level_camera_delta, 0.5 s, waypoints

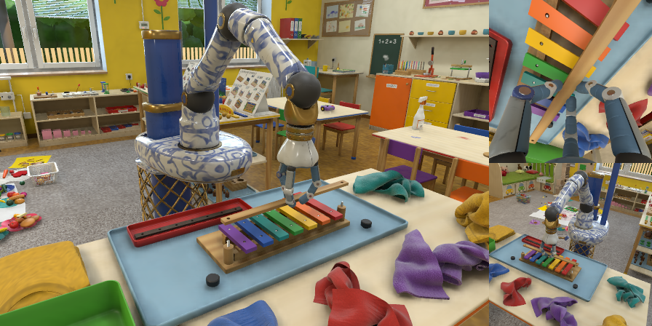R 121 348 721, -1 100 2, 54 2 -84, 23, tips 0 -23 146, 14 10 145, -15 10 146. Base. Camera 466, 0 34 94, 100 -1 0

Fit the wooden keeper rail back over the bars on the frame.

R496519480499500500485t500504498i498497499m501498499 B500500500
